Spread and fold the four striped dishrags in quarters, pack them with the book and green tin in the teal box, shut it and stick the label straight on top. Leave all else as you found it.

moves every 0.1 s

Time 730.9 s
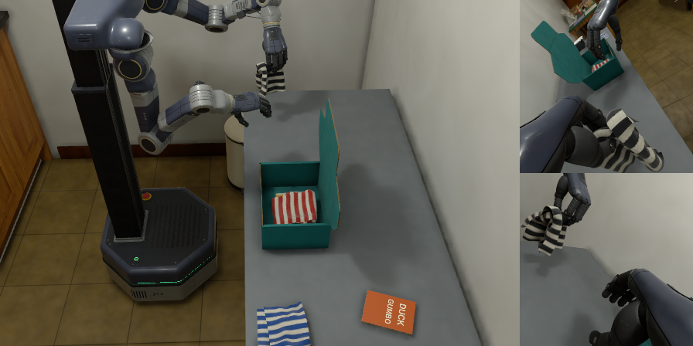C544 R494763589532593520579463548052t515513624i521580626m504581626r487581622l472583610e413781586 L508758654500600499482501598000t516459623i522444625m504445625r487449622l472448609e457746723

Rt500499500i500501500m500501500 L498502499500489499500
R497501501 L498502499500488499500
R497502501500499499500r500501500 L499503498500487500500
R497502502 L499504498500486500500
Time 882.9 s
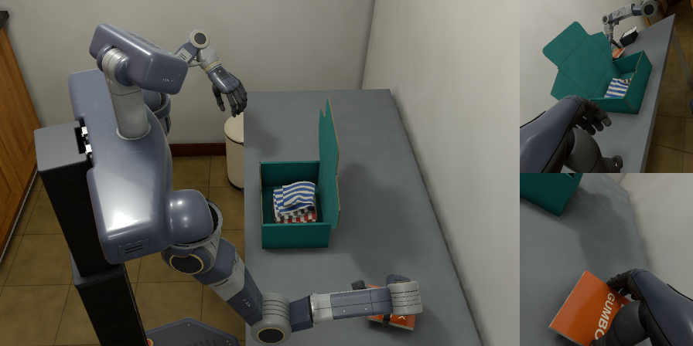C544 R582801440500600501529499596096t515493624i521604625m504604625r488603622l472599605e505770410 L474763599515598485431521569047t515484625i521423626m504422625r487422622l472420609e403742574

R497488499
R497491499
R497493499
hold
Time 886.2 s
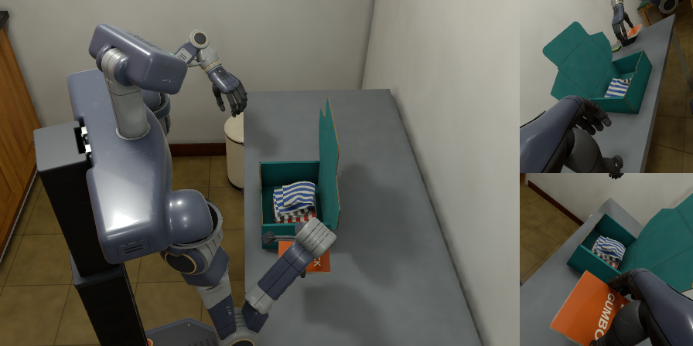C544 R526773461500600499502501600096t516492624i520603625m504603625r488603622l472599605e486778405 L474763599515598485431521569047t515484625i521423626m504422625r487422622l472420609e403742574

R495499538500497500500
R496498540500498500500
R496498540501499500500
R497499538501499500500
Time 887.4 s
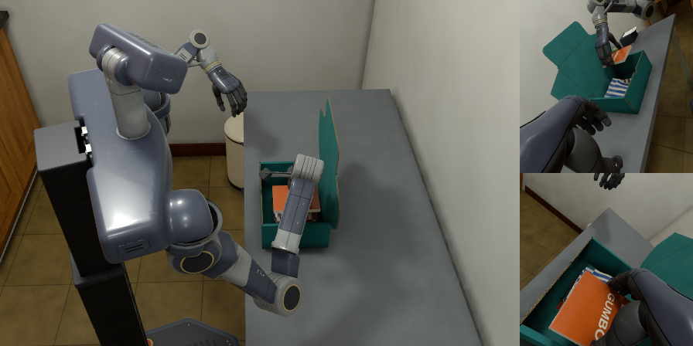C544 R523774513500600499498501600096t515492624i521603625m504604625r488603622l472599605e510765426 L474763599515598485431521569047t515484625i521423626m504422625r487422622l472420609e403742574

R500500533
R501500530e510486519
R501501526t499523503r500493502
R500502522
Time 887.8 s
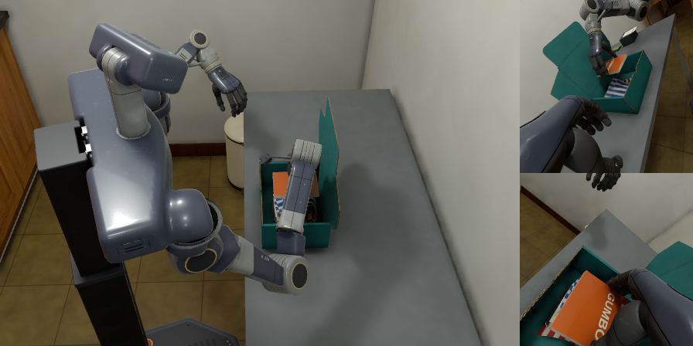C544 R524774527500600499498501600096t515492624i521603625m504604625r488603622l472599605e514760435 L474763599515598485431521569047t515484625i521423626m504422625r487422622l472420609e403742574

R500505518
R501510515t500522503m500496501r500494501
R501514511
R500516509
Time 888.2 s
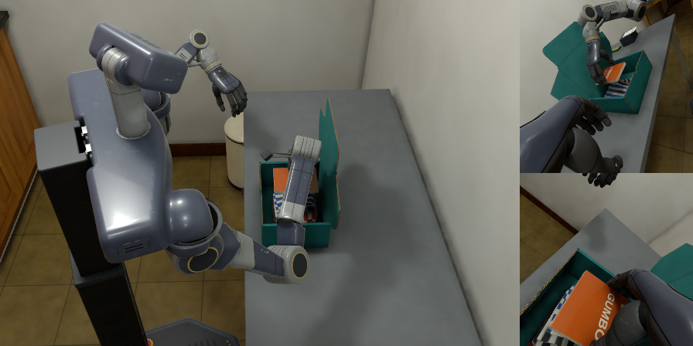C544 R524779535500600499498501600096t515492624i521603625m504604625r488603622l472599605e514758439 L474763599515598485431521569047t515484625i521423626m504422625r487422622l472420609e403742574

R501517507
R501515505
R500511503
R500508502
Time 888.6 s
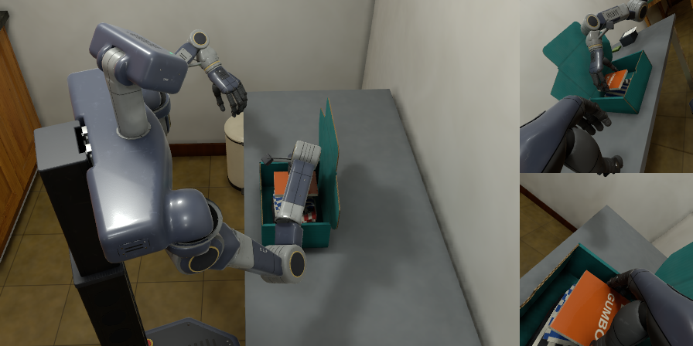C544 R525786538500600499498501600096t515492624i521603625m504604625r488603622l472599605e512759440 L474763599515598485431521569047t515484625i521423626m504422625r487422622l472420609e403742574

hold
R500500499
hold
hold
R499500499
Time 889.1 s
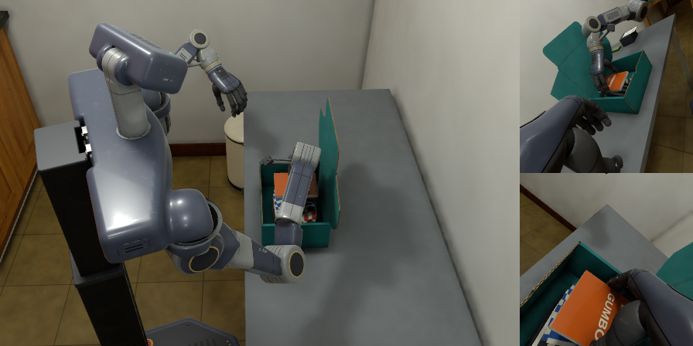C544 R525787538500600499498501600096t515492624i521603625m504604626r488603622l472599605e512759440 L474763599515598485431521569047t515484625i521423626m504422625r487422622l472420609e403742574

R499501499
R500502499
R500503499
R500504498501499499500
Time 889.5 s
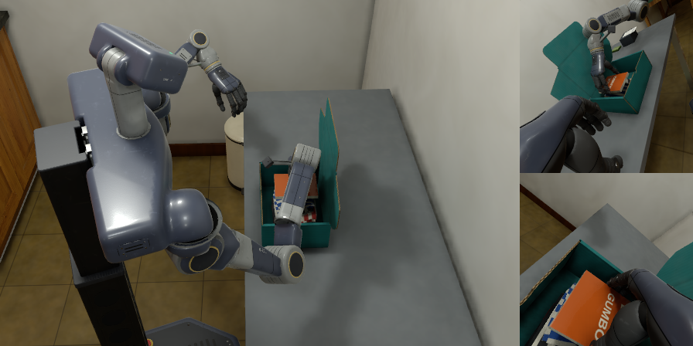C544 R525789538500600500498500600096t515492624i521603625m504604625r488603622l472599605e511759440 L474763599515598485431521569047t515484625i521423626m504422625r487422622l472420609e403742574

R500505498
R500505499
R499505499
R499504499
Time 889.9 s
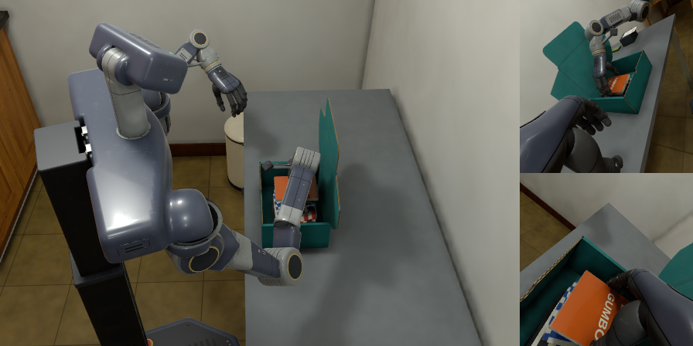C544 R525791538501600500497500600096t515492624i521603625m504604626r488603622l472599605e511760440 L474763599515598485431521569047t515484625i521423626m504422625r487422622l472420609e403742574

R500504498
R500504498
R500505499
R499505499
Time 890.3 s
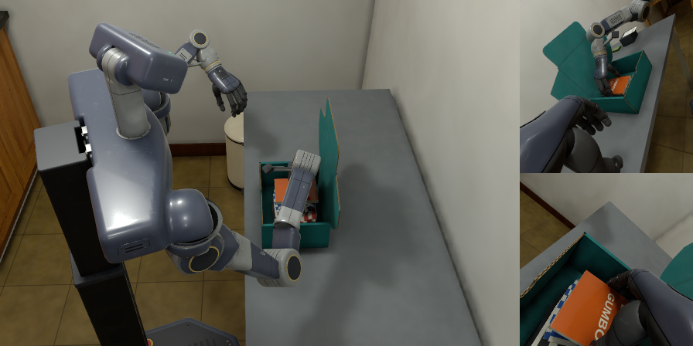C544 R526794538501600500497500600096t515492624i521603625m504604626r488603622l472599605e510761439 L474763599515598485431521569047t515484625i521423626m504422625r487422622l472420609e403742574

R499504498
R499504497
R499504497
R500504497
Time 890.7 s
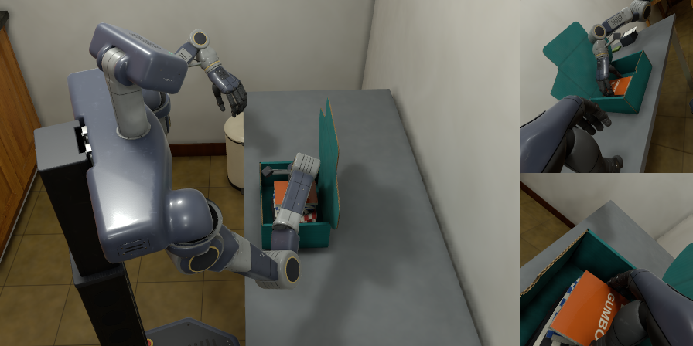C544 R525796538501600500497500600096t515492624i521603625m504604625r488603622l472599605e509762438 L474763599515598485431521569047t515484625i521423626m504422625r487422622l472420609e403742574

R500504497
R500504497
R499503497
R499502497
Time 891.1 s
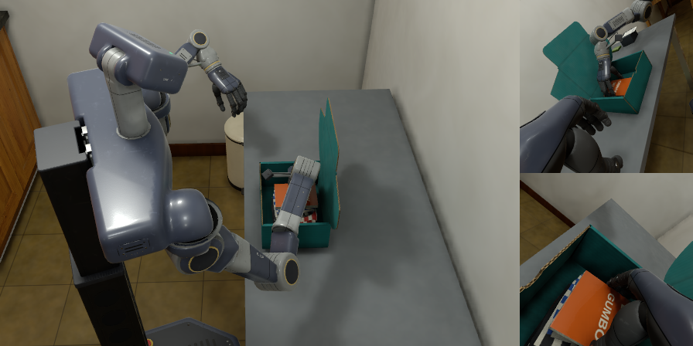C544 R526798537501600500497500600096t515492624i521603625m504604625r488603622l472599605e509763438 L474763599515598485431521569047t515484625i521423626m504422625r487422622l472420609e403742574

hold
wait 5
R499500498
R499502498
R500503498500501501500
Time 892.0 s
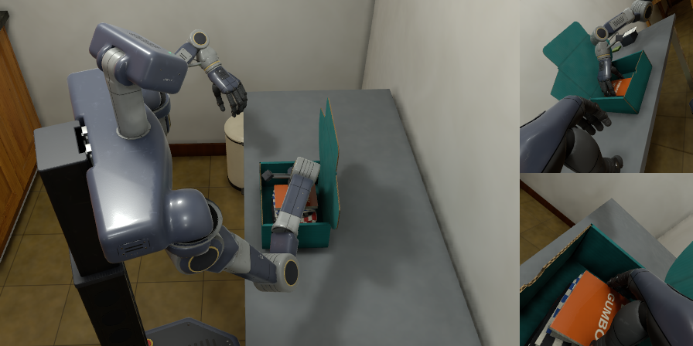C544 R525799537501600500497500600096t515492624i521603625m504604625r488603622l472599605e508763437 L474763599515598485431521569047t515484625i521423626m504422625r487422622l472420609e403742574

R500503498
R499503498
R499503498
R500503498
